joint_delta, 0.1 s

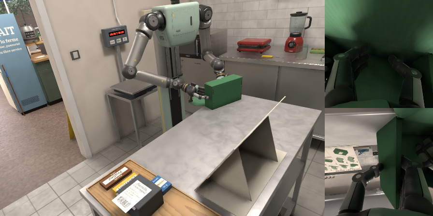R joints 10 45 -82 110 55 -17 -62, 467 -113 942, 92 30 -25, -31 95 0, 4, tips 0 3 142, 23 27 146, 0 25 146, -23 23 145. L joints -13 15 -27 114 -7 -56 -60, 463 53 887, 57 -30 -77, 23 95 -20, 46, tips 0 33 145, 23 -31 147, 0 -31 147, -23 -32 146. Torso joints 883. Base. Camera 1393 -991 1516, -78 45 -44, 55 83 -11

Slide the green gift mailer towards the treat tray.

R486455500494567474455496t500519488i500483495m500490497r500492498 L504502489481519510489502t500502501i500503501m500499500r500500500 T499 B500500500
